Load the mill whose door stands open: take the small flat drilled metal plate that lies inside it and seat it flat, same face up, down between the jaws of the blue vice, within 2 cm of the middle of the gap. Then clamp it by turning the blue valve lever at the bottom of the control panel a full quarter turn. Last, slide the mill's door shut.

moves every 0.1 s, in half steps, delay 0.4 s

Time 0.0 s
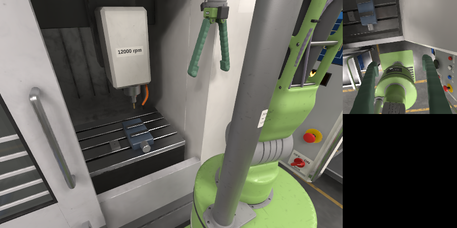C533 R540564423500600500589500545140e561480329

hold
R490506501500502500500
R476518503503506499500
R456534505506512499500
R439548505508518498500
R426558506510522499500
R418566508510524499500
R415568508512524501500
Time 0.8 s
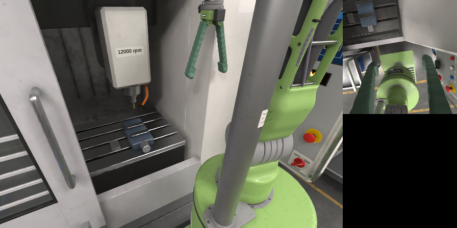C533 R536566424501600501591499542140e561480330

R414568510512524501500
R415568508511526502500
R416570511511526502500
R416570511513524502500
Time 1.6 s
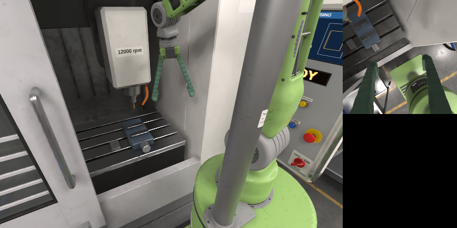C533 R502594428509598515599490506140e555479345

R419572513513526502500
R421572515512526501500
R421574517512526501500
R421576517513526502500
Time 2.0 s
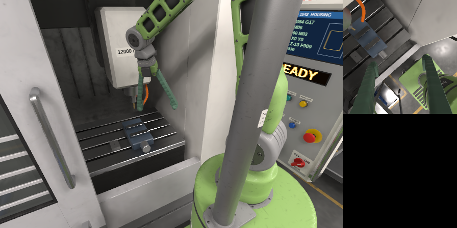C533 R484610431514597521598489486140e539482358

R421574517513526502500
R423574518512526501500
R422576520513526499500
R422576520514526500500
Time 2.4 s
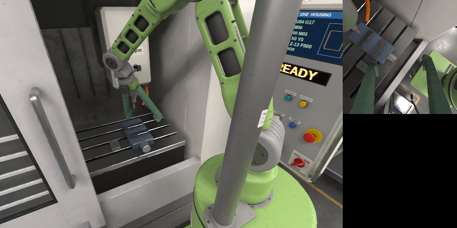C533 R467626434521594526593489465140e518491368

R423576518514526500500
R425576522513526502500
R423578521513526502500
R429572520514526500500
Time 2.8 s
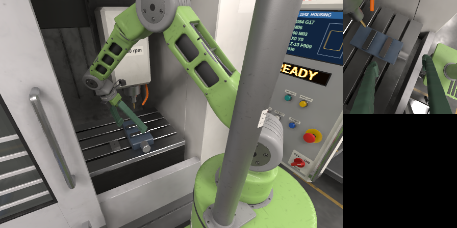C533 R450642438529591529584491446140e496506376

R435566519513522499500
R447554515509516501500
R465538510508512503500
R481518507506506502500
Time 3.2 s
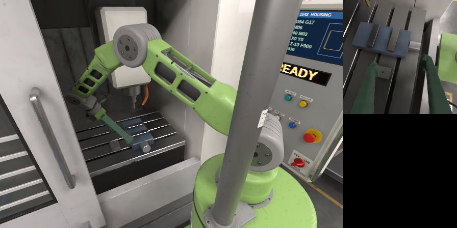C533 R433658443537588530570495429140e478529381

R492506504
hold
R502500501501500503500
hold
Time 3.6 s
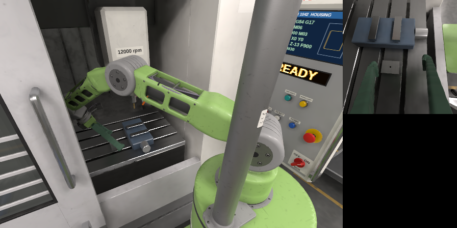C533 R424668445541586531561499421140e468552383

hold
R499502502500500500482
R497508505501504498500
R495514511501508498500
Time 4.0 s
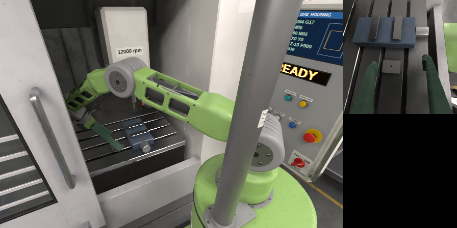C533 R423669445541586531561500421140e467553383

R491524521501514498500
R491530525501518498500
R494536520501518498500
R497536515500514500500
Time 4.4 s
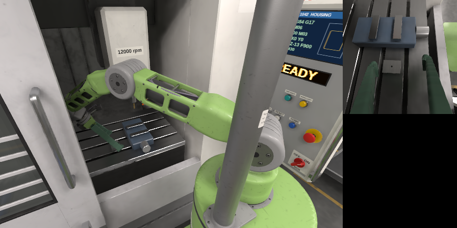C533 R423670446542585531559500419139e467555384

R502530508500510500500
R502524504502506501500
R500514500503504499500
hold
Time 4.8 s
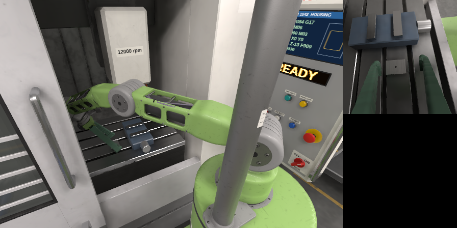C533 R421676451546585525548499413122e465573388

hold
R500500500500498500460
R500500500500498500460
R500500500500500500460
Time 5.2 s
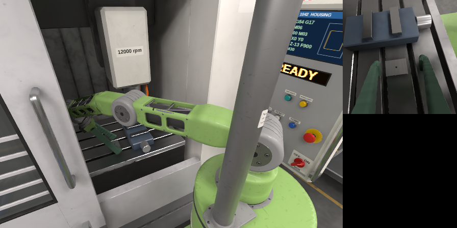C533 R422680451548585524544500410122e465584389

hold
hold
R500500500500500500460
R500500500500500500460
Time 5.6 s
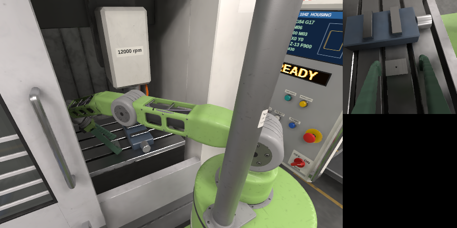C533 R422680451548585524545500411122e465584389

R500500500500500500460
R500500500500500500465
hold
hold
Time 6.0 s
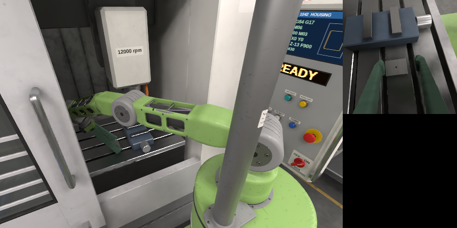C533 R422680451548585524545500411096e465584389

hold
hold
hold
hold
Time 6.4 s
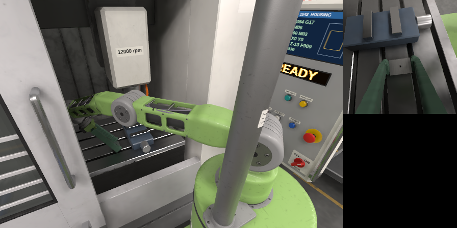C533 R422680451548585524545500411069e465584389

hold
R500490500499494502500
R501478498499486502500
R502460494498478503500
R504448491498472503500
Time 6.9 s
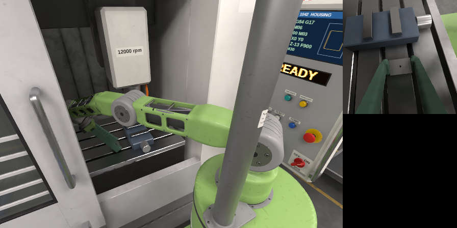C533 R422680451548585524545500411069e465584389

R506442492495468504500
R509444494496466502500
R511452498496464502500
R515462503494464501500
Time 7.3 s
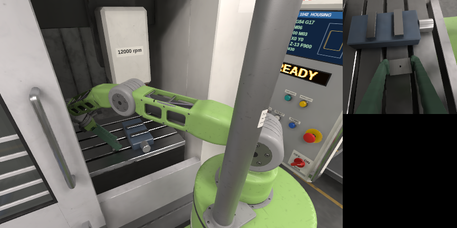C533 R422676451544585528553500415069e465569388

R518474512494466501500
R522484522494466501500
R525490524494464501500
R527492525493464503500
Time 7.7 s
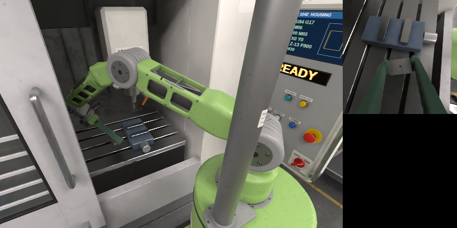C533 R424665450533587537574501432069e471544383

R526492527493464503500
R527494528494464501500
R527494528497464501500
R527496528497464501500
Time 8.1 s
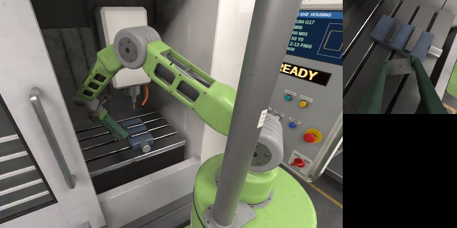C533 R428661454521589541589499455069e479530383

R527498528499464502500
R528500530502464501500
R529500532506464502500
R529502532508466503500
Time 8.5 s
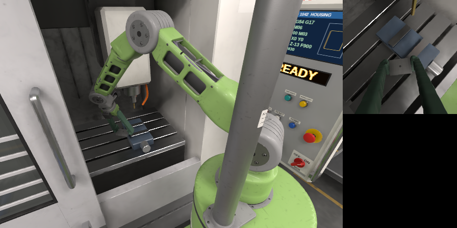C533 R434660459508590542598500481069e488520386

R529504529509466501500
R529504529507466500500
R526502527507468500500
R522502524506472502500
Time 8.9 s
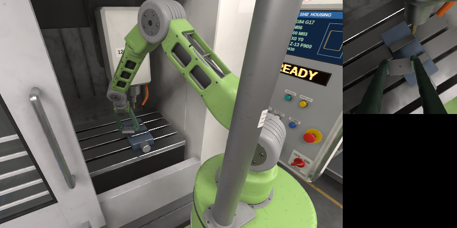C533 R440660466495590544600501509069e496515389

R518502517504480501500
R512502511503486499500
hold
R502500501502498501500
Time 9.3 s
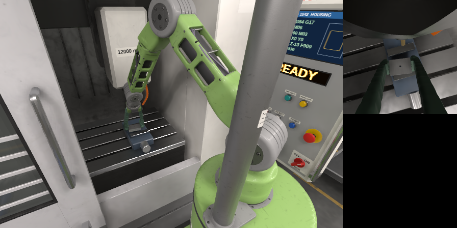C533 R447661473482587546593500537069e504512395

hold
R503500499500500500500
hold
R500498500
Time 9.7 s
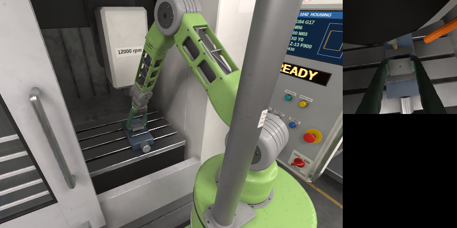C533 R449661475477586546589500545069e506511396

hold
hold
R495508511502500501500
R488518521
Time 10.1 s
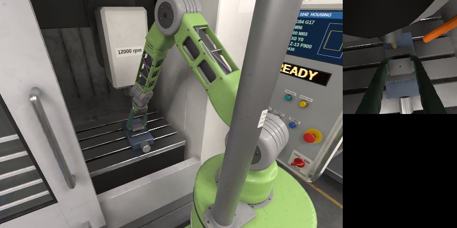C533 R449661475477586546589500545069e506511396

R488526521503500502500
R490526515
R494522506
R497522501
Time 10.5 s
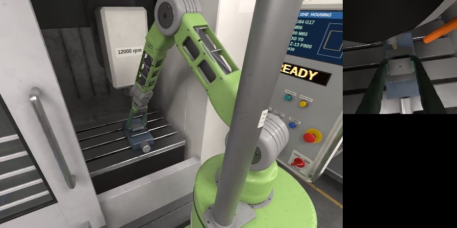C533 R449662476477586546589500545069e506512397

R497512501
hold
hold
hold
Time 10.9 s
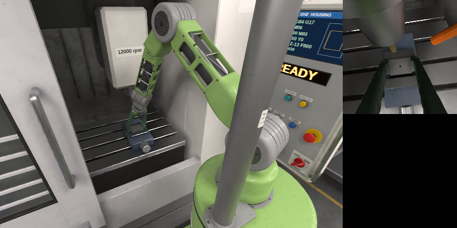C533 R447668479476585547589500545069e503517400

R500502500500498500513
hold
hold
hold
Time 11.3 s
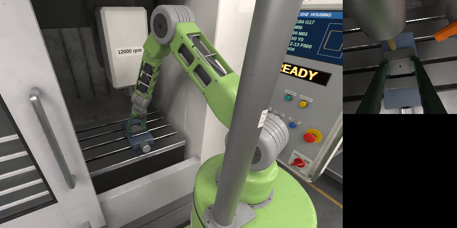C533 R447669479476585548589500545069e502518401

hold
hold
R501496498500500500508
R504482493
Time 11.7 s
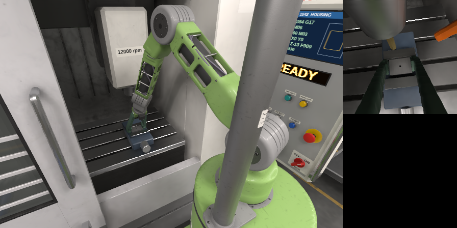C533 R447669479476585547589500546074e502518401

R510466485500502500500
R524454463496504499500
R541454441492504497500
R558460428490506493500
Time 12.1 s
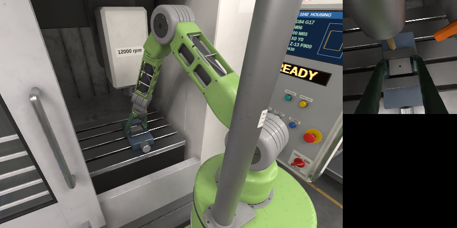C533 R447669479476585547589500546089e503518401

R570470419491508489460
R579480418491510484500
R585484422493510481500
R592488429496508478500
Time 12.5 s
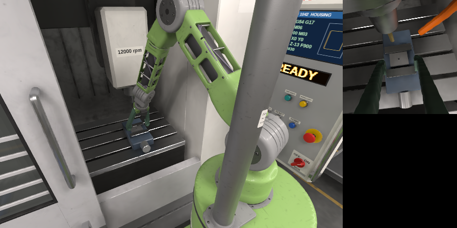C533 R453659469478586545590501543090e508509394

R598492435498508474500
R603496443501508469500
R607498451504506464500
R610500458505506463500
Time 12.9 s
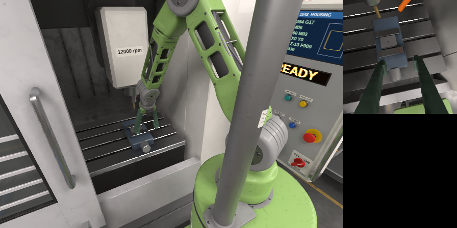C533 R470653453489590542593493537083e515498383

R610500460507506461500
R612500462507506461500
R611500463508506459500
R611500463509508461500
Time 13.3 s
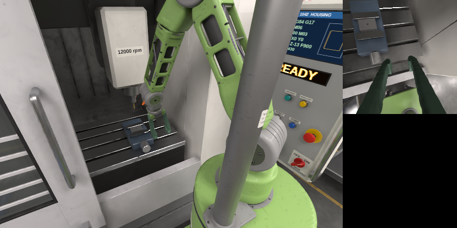C533 R491652441511589544590473533050e518493375

R610502465509508461500
R610502472509506461500
R611504480508506459500
R611506488508508459500
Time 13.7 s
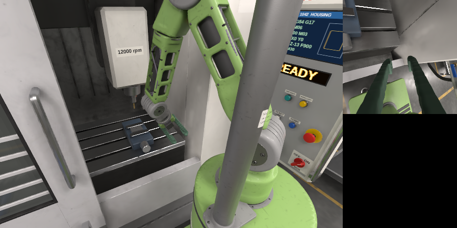C533 R518652431538579548579445527050e512495373

R609508495509508461500
R606510503511508462500
R606512510510508463500
R605514519508508462500
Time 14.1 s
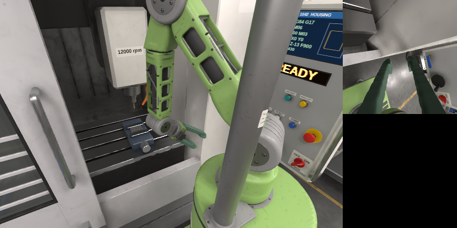C533 R539652426558564550564426521050e503502377

R605516526510508463500
R603518533510506463500
R600520538510506463500
R594520536510506466500
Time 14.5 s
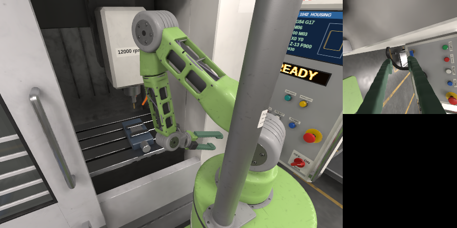C533 R562655427576541550541410512050e490522391

R583518531508504469500
R562512522506502477500
R541508515504502486500
R519506508
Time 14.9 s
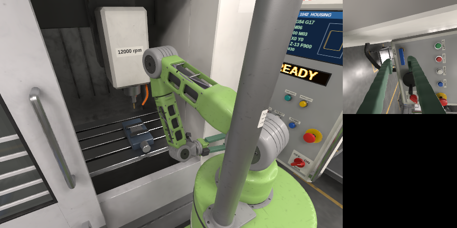C533 R585659434587516547515401505050e492550415

R505502503501498498500
hold
R500500500
R502500501500500500490
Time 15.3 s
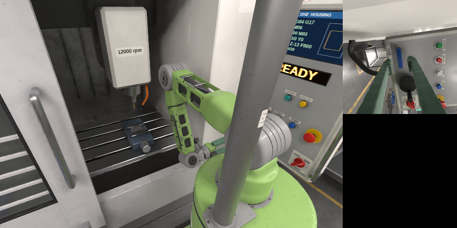C533 R597661438590501544501400501050e504569430

R513500506
R524500514
R539500521
R544498524
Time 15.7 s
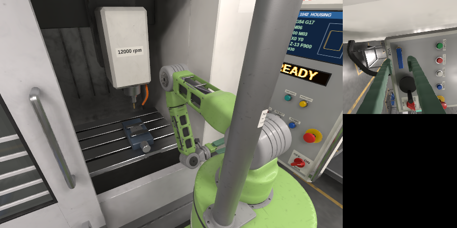C533 R597661438589500545500400500050e505571431

R539500521
R527500513
R513500506
hold
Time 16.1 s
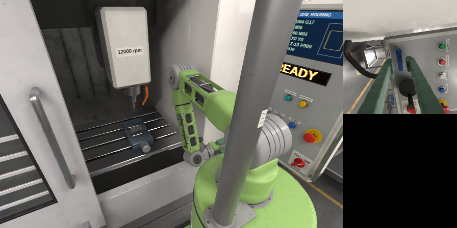C533 R603661442590500544500400500040e513570435

hold
R500500500500500500468
R500500500
hold
